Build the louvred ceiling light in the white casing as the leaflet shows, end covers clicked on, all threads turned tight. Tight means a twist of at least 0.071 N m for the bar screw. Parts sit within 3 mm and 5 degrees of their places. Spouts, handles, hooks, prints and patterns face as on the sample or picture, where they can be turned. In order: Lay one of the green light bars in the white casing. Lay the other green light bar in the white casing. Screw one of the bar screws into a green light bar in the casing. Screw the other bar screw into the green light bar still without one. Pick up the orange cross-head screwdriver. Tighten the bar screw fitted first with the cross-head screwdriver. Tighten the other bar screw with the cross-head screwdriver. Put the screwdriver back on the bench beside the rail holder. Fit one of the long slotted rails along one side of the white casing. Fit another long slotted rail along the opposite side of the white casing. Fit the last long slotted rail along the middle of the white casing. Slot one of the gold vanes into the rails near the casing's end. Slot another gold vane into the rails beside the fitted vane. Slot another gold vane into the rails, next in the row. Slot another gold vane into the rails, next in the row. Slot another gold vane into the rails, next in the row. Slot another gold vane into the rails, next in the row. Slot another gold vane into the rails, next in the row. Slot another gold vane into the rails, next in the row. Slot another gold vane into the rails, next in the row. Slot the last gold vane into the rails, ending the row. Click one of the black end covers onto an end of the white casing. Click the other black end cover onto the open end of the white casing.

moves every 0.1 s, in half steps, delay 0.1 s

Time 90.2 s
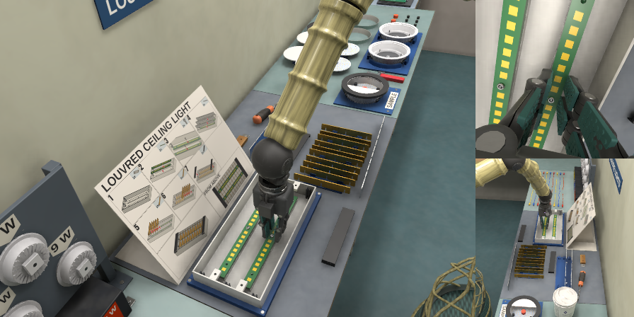C541 R507696402500600500589500455018e569550458

R497502501500490500500
R494498501500460500500
R492496502500430500500e496526545
R489496503500408500500
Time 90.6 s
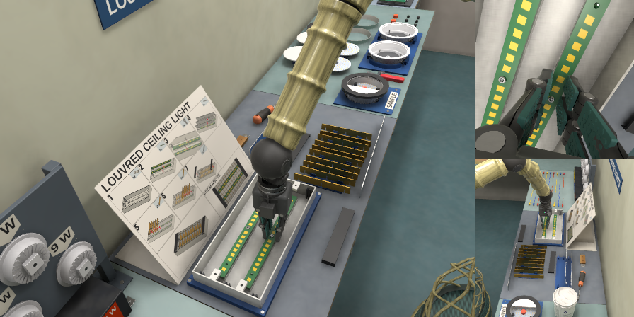C541 R505695402500600500598500482017e569553462

R487500502500394500500e494546555
R488500497500390500500e493550552
R490500494500390500500e494546543
R491500492500392500500e494542532
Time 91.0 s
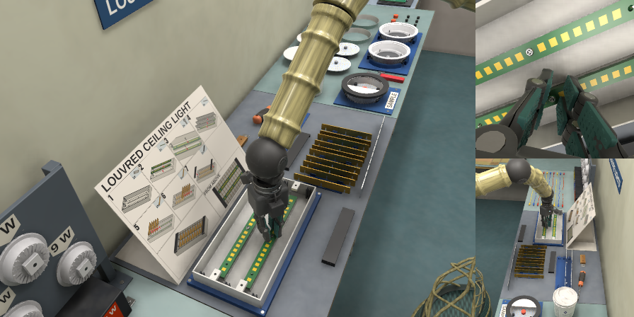C541 R503695402501600500574500567017e568563473

R492502490500394500500e495540527
R495500490500394500500e495538523
R497500489500394500500e496534521
R498500487499394502500e497532520
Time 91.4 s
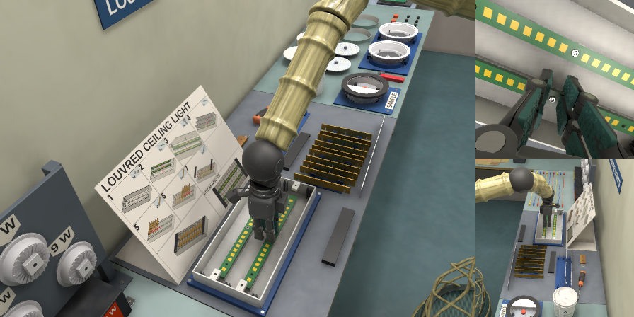C541 R502695400501600500514500599017e567571478

R501500487500394500500e498530515
R505500489500394500500e498530515
R506500490500394500500e499526516
R508500491500394500500e499524513
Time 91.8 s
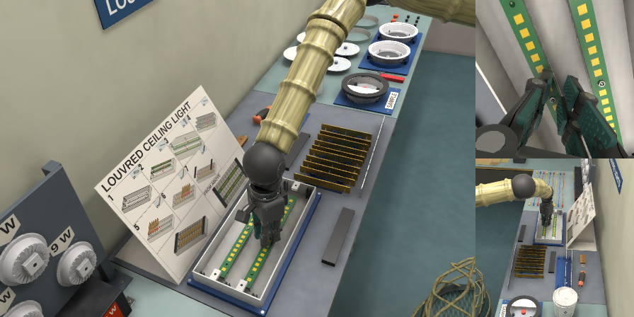C541 R503695397501600500431501572017e566578482

R511502490500396500500e500524514
R510500492500396500500e502520515
R512500496502394501500e502520515
R513500498500394500500e505518519
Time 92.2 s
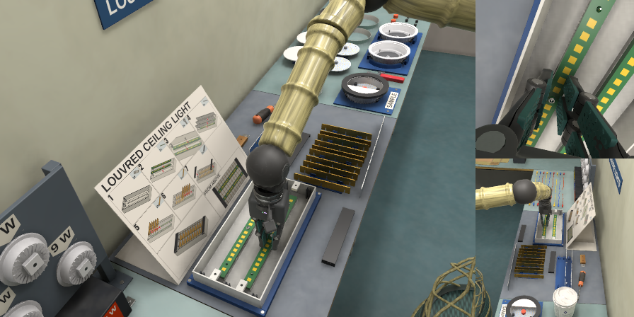C541 R505695396500600500400500501017e566583485

R512500503500394500500e505518519
R511500505500394500500e506514520
R510500506500394500500e504516517
R509500508500396500500e506512518
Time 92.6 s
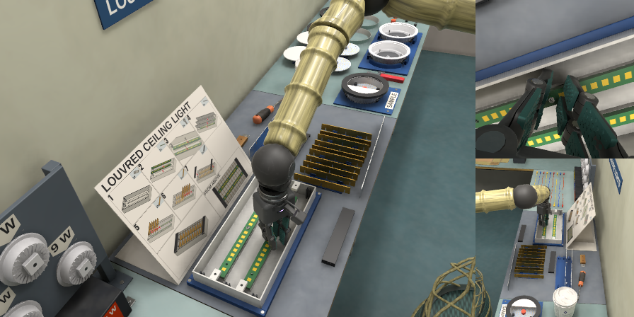C541 R507695397500600500430500429017e567586489

R506500509500398500500e506512518
R504498509500398500500e506514518
R503500511500400500500e506516518
R503502511500402500500e505514515
